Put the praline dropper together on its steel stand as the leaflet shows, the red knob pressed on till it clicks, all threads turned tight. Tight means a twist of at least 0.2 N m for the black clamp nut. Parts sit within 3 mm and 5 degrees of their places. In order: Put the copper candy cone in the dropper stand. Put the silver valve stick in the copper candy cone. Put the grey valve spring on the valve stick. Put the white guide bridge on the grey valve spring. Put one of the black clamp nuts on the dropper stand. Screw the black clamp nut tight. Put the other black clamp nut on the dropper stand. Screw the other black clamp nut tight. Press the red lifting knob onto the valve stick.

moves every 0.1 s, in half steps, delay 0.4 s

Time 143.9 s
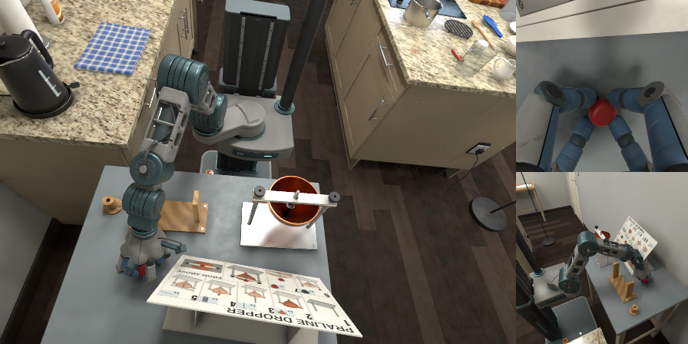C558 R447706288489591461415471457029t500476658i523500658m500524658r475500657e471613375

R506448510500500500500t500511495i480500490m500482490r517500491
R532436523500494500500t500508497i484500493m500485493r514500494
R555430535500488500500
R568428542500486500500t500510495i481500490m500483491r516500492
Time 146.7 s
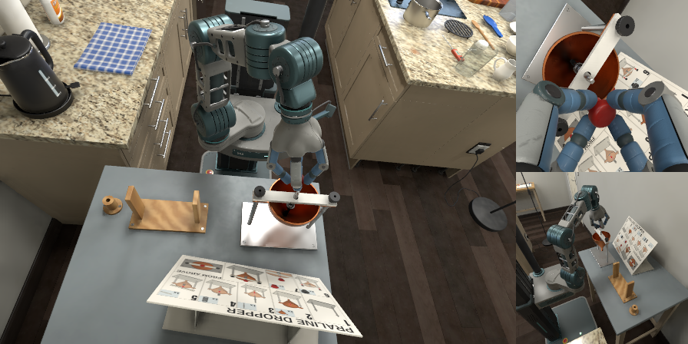C558 R542634327524592468483472406024t500479656i521500657m500522657r478500656e486603400

Rm501478487
R501506502499500498500m501478488
R502520503495500496500
R502526503492500493500
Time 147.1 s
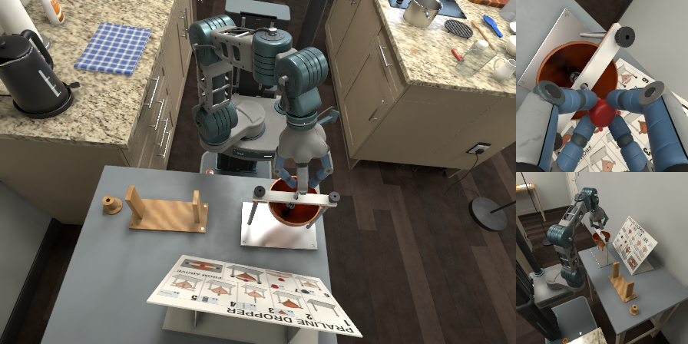C558 R544637327525591468484472406024t500479656i521500657m500522656r478500656e486603401

R499524503492500493500m501478488
R499520503493500495500m501478488
R501518502m501478488
R500512500t500512495m501478488
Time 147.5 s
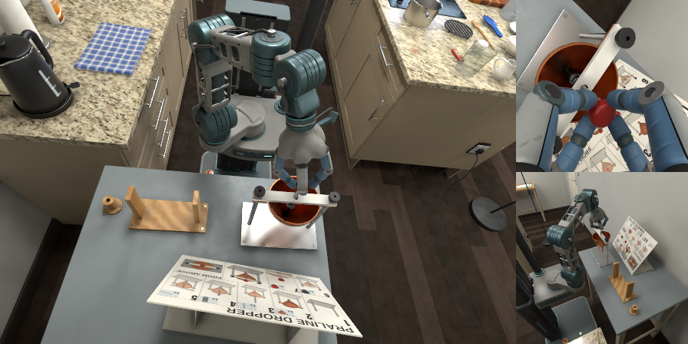C558 R544640327527590466483470406024t500479656i521500657m500522656r478500656e483603404

Rm501478488
R500500500m501478488
Rt500512494m502478488
Ri477500487m502478488
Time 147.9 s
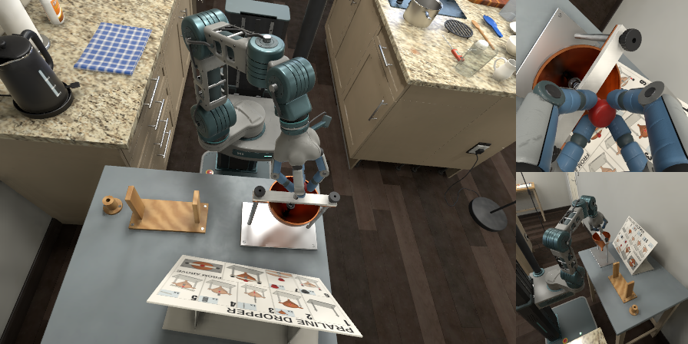C558 R544644327530588462482466408024t500479656i521500657m500522656r478500656e481603406

R500504500t500516491i471500482m502472483r526500485
R500508500t500517491i469500481m502470482r528500484
R500512500m502470482
R500514500m502470482
R500514500m502470482
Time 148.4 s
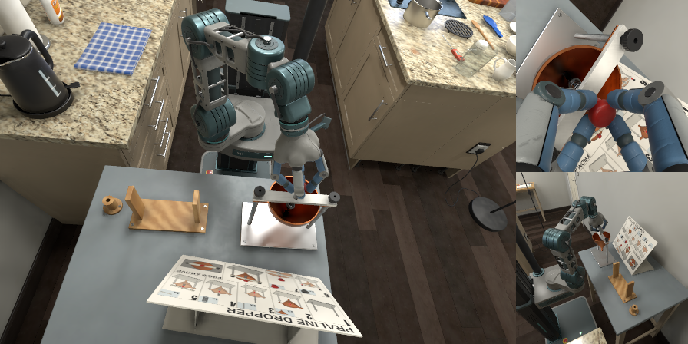C558 R544644327530588462482466408024t500479656i521500657m500522656r478500656e481603406

R498514501t500515493i472500483m502473484r524500486
R500518500t500517491i469500480m502470481r527500484
R500520500m502470481
R500520500t500516492i469501481m502470482
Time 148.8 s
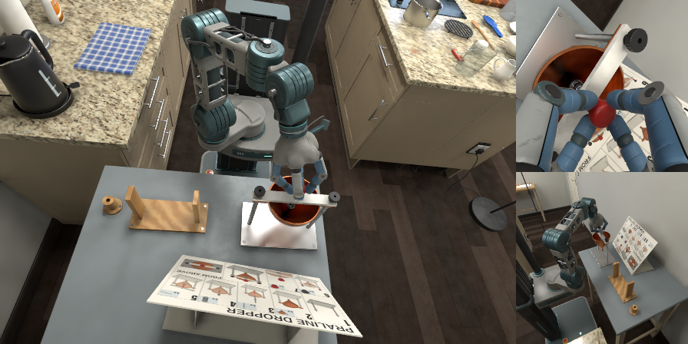C558 R544646327530587462482466408023t500480656i521500657m500522656r479500656e480603407

Rt500518491i470500482m500471483r527500484
R500516500
R500510500
R500504500
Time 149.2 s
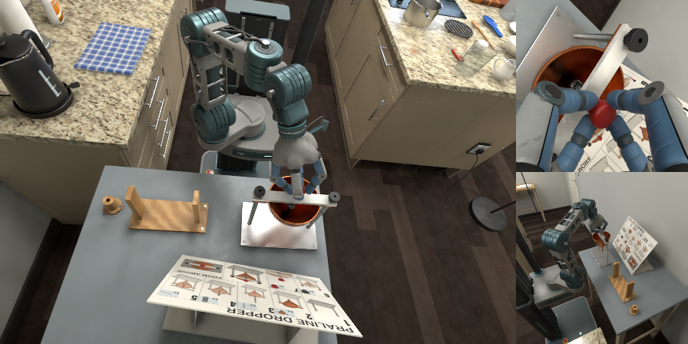C558 R544647327531587461482465408023t500480655i520500656m500522656r479500656e480604407

R500500500
R500496500
R500492500
R499490503
hold
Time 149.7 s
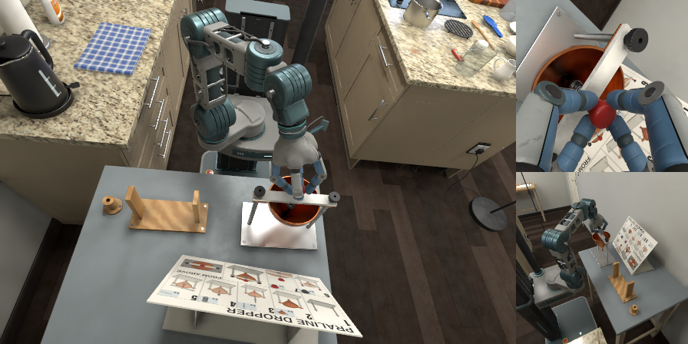C558 R544646327530587462482466408023t500480656i520500656m500522656r479500656e480604407

hold
R495496496
R491498492
R491498492
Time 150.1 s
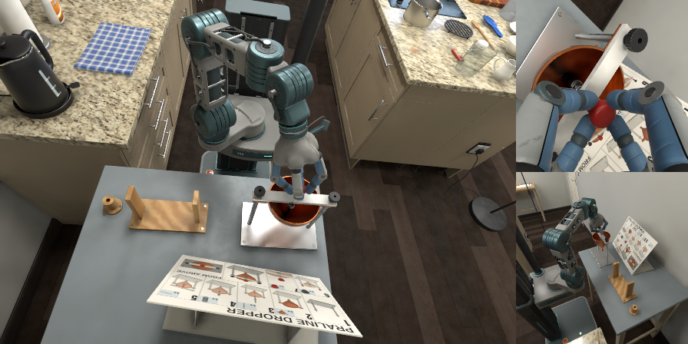C558 R544646327530588462482466408023t500480656i520500656m500522656r479500656e480604407

R493500495
R494502497
R494504497
R496504500
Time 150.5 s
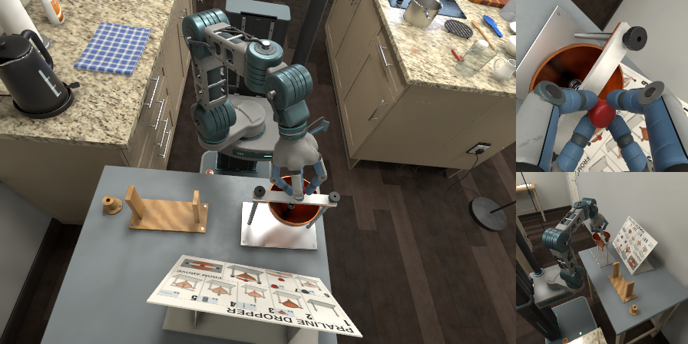C558 R544646326530588462483466407023t500480656i520500656m500522656r479500656e481603406

R499504503t500514493i477500488m500478489r522500488
Rt500505498i492500497m500492497r508500497
Rt500499500i501500500m500501500r499500500
R498502501t500497500i503500500m500503500r497500500
Rt500495500i504500500m500504500r495500500
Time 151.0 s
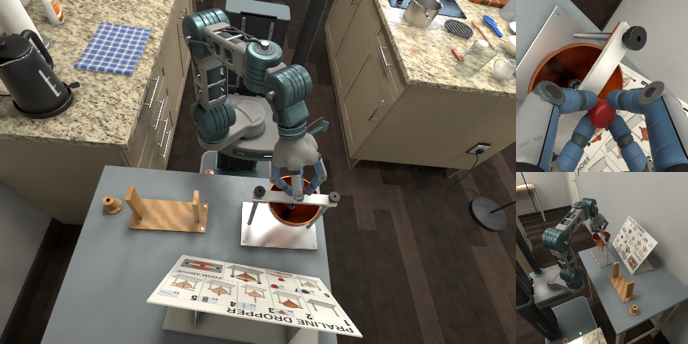C558 R544646326531587462482466408023t500480656i520500656m500522656r479500656e481603407

Rt500484500i515500499m500514500r485500500
Rt500486501i517500500r487500501
Ri511500500m500509501
hold
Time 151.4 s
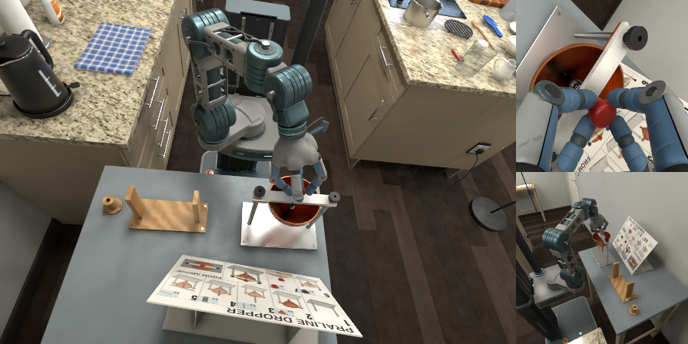C558 R544646326530588462482466408029t500478656i524500657m500525657r477500656e481603407

Ri499500500
R498496501
R498482504
R493464508499500498500
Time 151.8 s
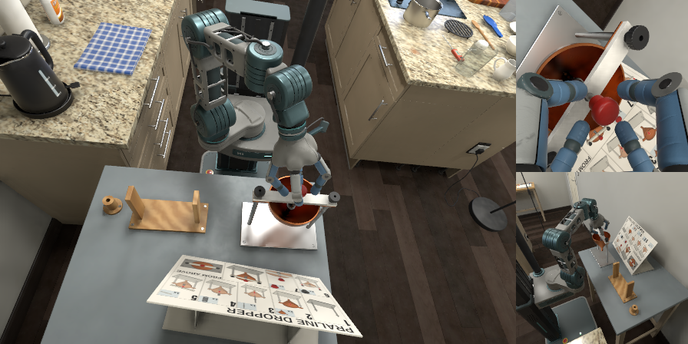C558 R544647326530588462482466408055t500463657i538500657m500537657r464500657e481603406

R485448518495500496500
R476440530492500493500
R466436545486500487500
R459438554479500484500
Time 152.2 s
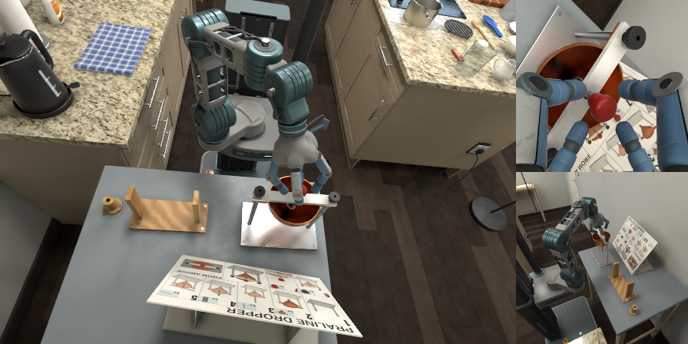C558 R543643327530587462482466408056t500463657i537500657m500538658r463500657e480604407

R459444556479500484500
R464452549483500487500e460520567
R473464537487500489500
R483476526492500493500
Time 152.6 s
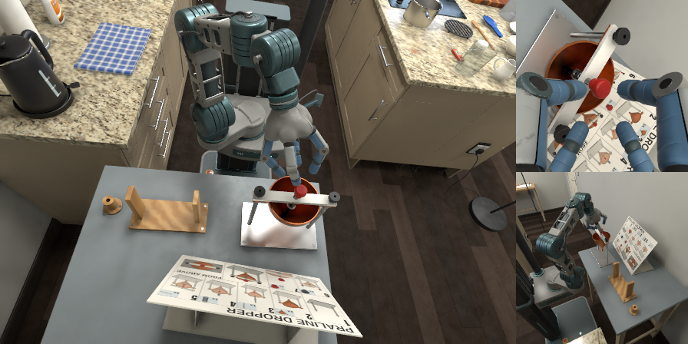C558 R537629336537580453479458412056t500463657i537500657m500538658r463500657e472606418

R494488513
Re515482521
Re516482520
Re516484520
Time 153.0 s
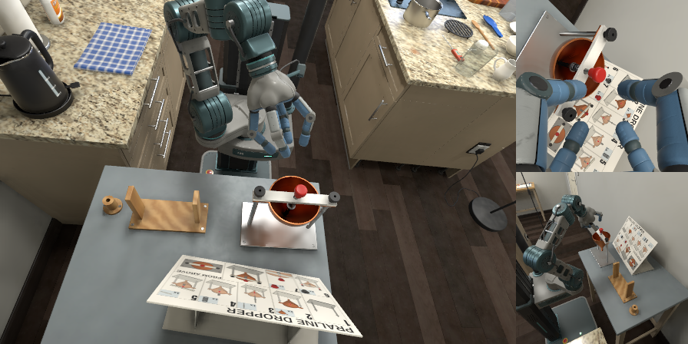C558 R530621344544571445475451417056t500463657i537500657m500538658r463500657e464610430

hold
hold
hold
hold
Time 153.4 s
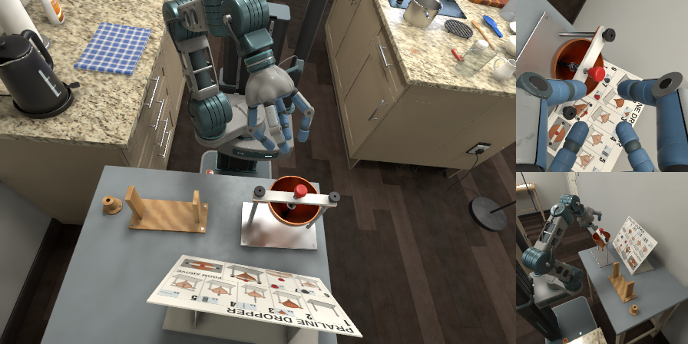C558 R530620344544571445475451417056t500463657i537500657m500538658r463500657e464610430

hold
hold
hold
hold
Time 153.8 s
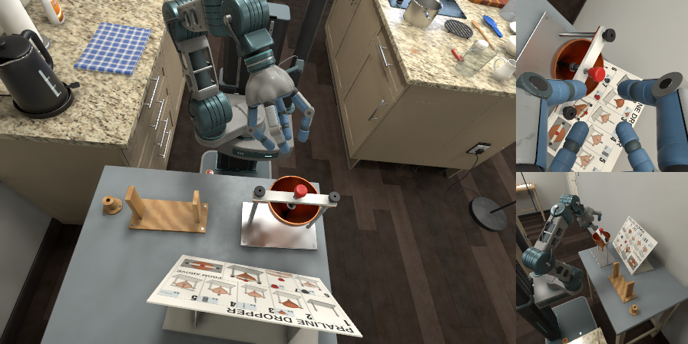C558 R530620344544571445475451417056t500463657i537500657m500538658r463500657e464610430

hold
hold
hold
hold
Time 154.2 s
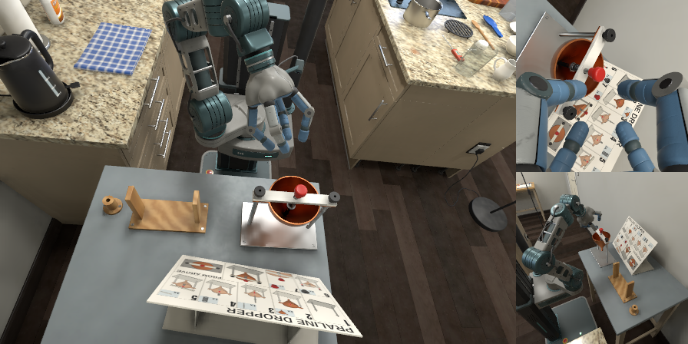C558 R530620344544571445475451417056t500463657i537500657m500538658r463500657e464610430

done
